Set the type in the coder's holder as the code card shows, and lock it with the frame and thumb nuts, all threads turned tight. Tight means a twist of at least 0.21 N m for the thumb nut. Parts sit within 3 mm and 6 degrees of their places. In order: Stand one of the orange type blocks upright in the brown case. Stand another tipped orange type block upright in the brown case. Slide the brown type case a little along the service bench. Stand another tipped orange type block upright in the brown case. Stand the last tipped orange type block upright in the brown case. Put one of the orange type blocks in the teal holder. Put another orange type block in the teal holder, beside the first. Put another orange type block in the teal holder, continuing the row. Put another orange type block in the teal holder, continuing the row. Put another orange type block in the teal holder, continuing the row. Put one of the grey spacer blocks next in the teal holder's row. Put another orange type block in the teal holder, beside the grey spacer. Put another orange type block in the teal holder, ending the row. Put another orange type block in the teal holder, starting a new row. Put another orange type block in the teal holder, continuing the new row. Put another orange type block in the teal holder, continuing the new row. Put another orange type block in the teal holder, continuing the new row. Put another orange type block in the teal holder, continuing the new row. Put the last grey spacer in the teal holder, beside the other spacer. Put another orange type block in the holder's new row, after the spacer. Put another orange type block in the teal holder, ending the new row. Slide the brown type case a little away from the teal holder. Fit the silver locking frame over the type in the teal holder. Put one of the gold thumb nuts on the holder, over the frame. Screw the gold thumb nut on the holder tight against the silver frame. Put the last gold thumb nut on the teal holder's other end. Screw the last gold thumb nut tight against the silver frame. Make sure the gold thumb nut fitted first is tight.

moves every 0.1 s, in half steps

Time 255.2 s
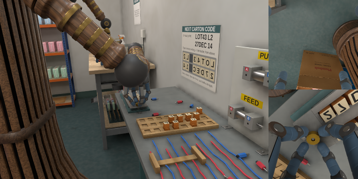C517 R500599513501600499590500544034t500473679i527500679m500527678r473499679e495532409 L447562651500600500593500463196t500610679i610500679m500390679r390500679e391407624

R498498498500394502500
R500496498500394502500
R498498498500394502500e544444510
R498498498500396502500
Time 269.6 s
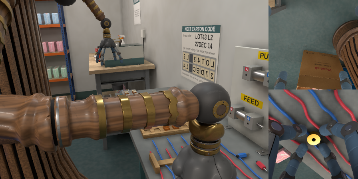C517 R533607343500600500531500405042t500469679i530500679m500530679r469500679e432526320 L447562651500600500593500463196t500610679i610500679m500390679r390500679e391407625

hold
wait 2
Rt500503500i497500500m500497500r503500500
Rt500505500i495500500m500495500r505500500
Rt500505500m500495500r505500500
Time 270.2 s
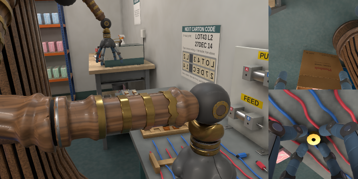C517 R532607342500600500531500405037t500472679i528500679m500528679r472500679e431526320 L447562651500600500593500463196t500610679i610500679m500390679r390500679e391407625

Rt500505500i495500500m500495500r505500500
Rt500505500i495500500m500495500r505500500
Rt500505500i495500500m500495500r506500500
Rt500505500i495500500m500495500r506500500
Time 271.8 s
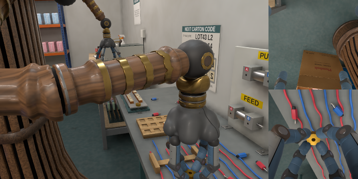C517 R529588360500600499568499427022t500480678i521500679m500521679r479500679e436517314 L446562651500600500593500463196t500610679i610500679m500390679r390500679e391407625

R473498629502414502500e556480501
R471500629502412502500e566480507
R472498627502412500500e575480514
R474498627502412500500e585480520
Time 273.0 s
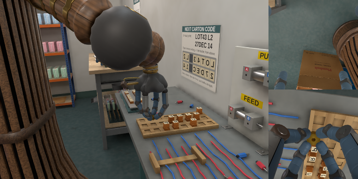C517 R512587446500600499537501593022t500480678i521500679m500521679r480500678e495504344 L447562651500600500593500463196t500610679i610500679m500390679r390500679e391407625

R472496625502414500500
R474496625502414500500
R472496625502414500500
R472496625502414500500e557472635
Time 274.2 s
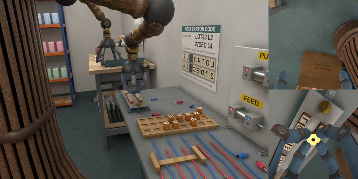C517 R495586531500600499400500492022t500479678i521500679m500521679r479500679e518487434 L447562651500600500593500463196t500610679i610500679m500390679r390500679e391406624

R476496621502416500500e460486624
R476496619504418498500e452488618
R478496615504422498500e447490607
R478496609504424500500e439496605
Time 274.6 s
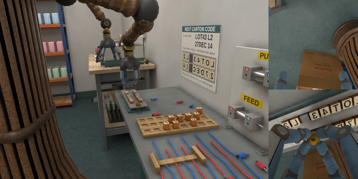C517 R489586558500600499424499434022t500479678i521500679m500521679r479500679e508484460 L447562651500600500593500463196t500610679i610500679m500390679r390500679e391406624

R481496605504426500500e431500603
R481496601504430498500e423502600
R484506581502442498500e424506584
R491520550502464498500
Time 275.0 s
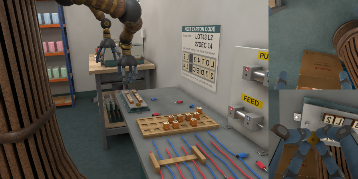C517 R484586580499600499468498405022t500479678i521500679m500521679r479500679e492484481 L447562651500600500593500463196t500610679i610500679m500390679r390500679e391406624

R499524520504484498500
R504516500504496498500
hold
hold
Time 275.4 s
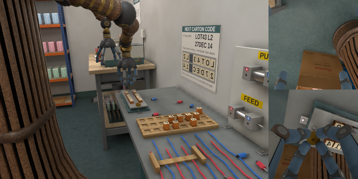C517 R484590583500600500475500403022t500479678i521500679m500521679r479500679e488486484 L447562651500600500593500463196t500610679i610500679m500390679r390500679e391406624

hold
hold
hold
hold
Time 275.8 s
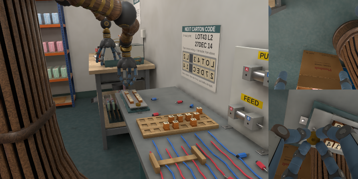C517 R484590583500600500475500403022t500479678i521500679m500521679r479500679e488486483 L446562651500600500593500463196t500610679i610500679m500390679r390500679e391406624

R498496496t500507497m501489494r511500494
hold
hold
hold
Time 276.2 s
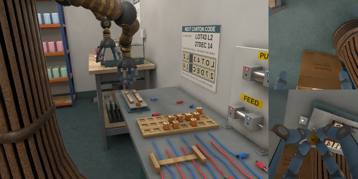C517 R485590583500600500475500403022t500479678i521500679m500521678r480500678e489486483 L447562651500600500593500463196t500610679i610500679m500390679r390500679e391406624

R498500498
R498504498
R498508496
R498508496
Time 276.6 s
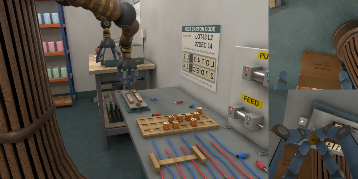C517 R485592583500600500475500403022t500479678i521500679m500521678r480500678e488487483 L447562651500600500593500463196t500610679i610500679m500390679r390500679e391406624

R498508496
R498508498
R498510498
R498510498
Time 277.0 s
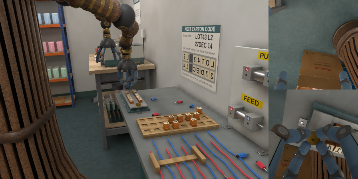C517 R485594583500600500475500403022t500479678i521500679m500521678r480500678e487488484 L447562651500600500593500463196t500610679i610500679m500390679r390500679e391406624

R498508496
R498508496
R498508498
R498508498
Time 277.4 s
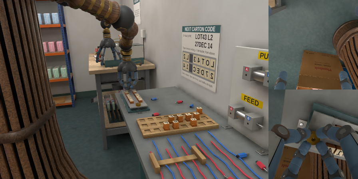C517 R485597583500600500475500403022t500479678i521500679m500521678r480500678e486490484 L447562651500600500593500463196t500610679i610500679m500390679r390500679e391406624

R498508498
R498508498
R498508496
R498504496
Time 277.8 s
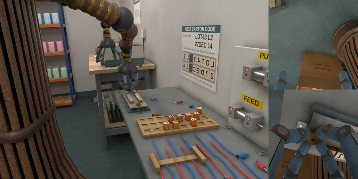C517 R485598583500600500475500403022t500479678i521500679m500521678r480500678e485491484 L447562651500600500593500463196t500610679i610500679m500390679r390500679e391406624

hold
hold
R496500498500538500500
R496500498500578500500e487502511
R498500496500594500500i487501493m499489495
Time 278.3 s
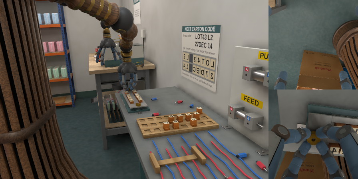C517 R485599583500600500448500414022t500479678i521499679m501521678r480500678e485491484 L447562651500600500593500463196t500610679i610500679m500390679r390500679e391406624

R498500496500594500500
R496500496500594500500e490506507
R496500498500594500500
R496500498500594502500
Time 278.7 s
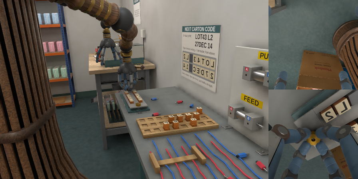C517 R485599583500600500405500470022t500479678i521499678m500521678r480500678e485492484 L447562651500600500593500463196t500610679i610500679m500390679r390500679e391406624

R496500498500594502500e488504509
R496500496500594500500
R496500498500594500500
R496500498500592500500e486506509
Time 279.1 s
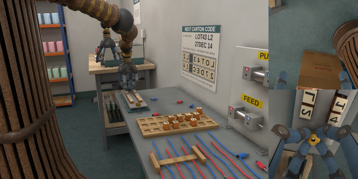C517 R485599583500600500409500540022t500479678i521499678m500521678r479500678e485493484 L447562651500600500593500463196t500610679i610500679m500390679r390500679e391406624

R496500498500592500500
R496500498500596502500e480538497
R496500498500598502500e470566491
R496500498500600500500e462570490
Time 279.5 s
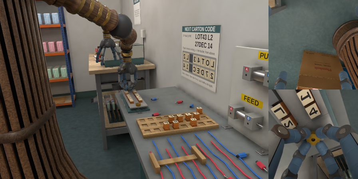C517 R485599583499600500459500591022t500479679i521499678m500521678r479500678e482500482 L447562651500600500593500463196t500610679i610500679m500390679r390500679e391406624

R496500496500600500500
R496500496500598500500
R496500498500596498500
R496500498500596498500
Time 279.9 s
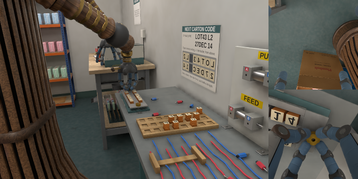C517 R485599583500600500533500595022t500479678i521500678m500521679r479500678e479508480 L446562651500600500593500463196t500610679i610500679m500390679r390500679e391406624

R496500498500598500500
R496500498500598500500
R496500498502596500500e490506505
R496500498502596500500t500508496i488502494r511499495
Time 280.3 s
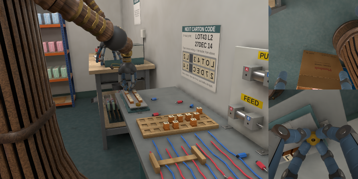C517 R485599583500600500588500547022t500479678i521500678m500521679r479500678e477511480 L447562651500600500593500463196t500610679i610500679m500390679r390500679e391406624

R498500498500598500500
R498498498500598500500
R496498498500596500500
R496500498500596500500e486504507
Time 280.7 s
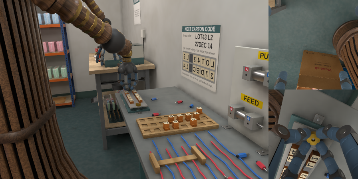C517 R485599583500600500597501474022t500480678i521500678m500521679r479500679e474514479 L447562651500600500593500463196t500610679i610500679m500390679r390500679e391406624

R498500496500596500500
R498498496500596498500
R498498496500598498500
R496500496500598500500e484504509
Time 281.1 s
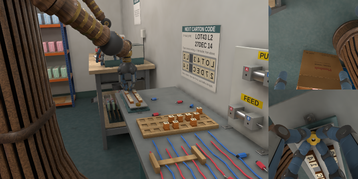C517 R485599583500600500553500415022t500480678i521500678m500521679r479500679e472516479 L446562651500600500593500463196t500610679i610500679m500390679r390500679e391406624

R496500496500578500500t500504498i493500497m500494497r506499497
R498500496500538500500t500501500i499500500m500499500r501500500
R498498496500510500500t500499500i501500500m500501500r499500500
Rt500499500i501501500m499502500r498500500
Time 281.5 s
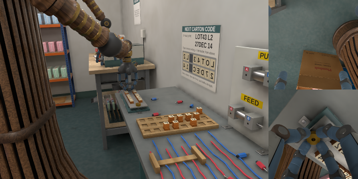C517 R485599583500600500520500402024t500478679i522499679m501522679r479500679e470517479 L447562651500600500593500463196t500610679i610500679m500390679r390500679e391406624

R498498498500480498500t500498499i502501499m499502499r498500499
R498496498500440498500t500498500m499503500r497500500
R498496498500412500500t500497499i503500499m500504500r496500500
R498496498500404500500t500498500i503500500m500503500r497500500e512478509
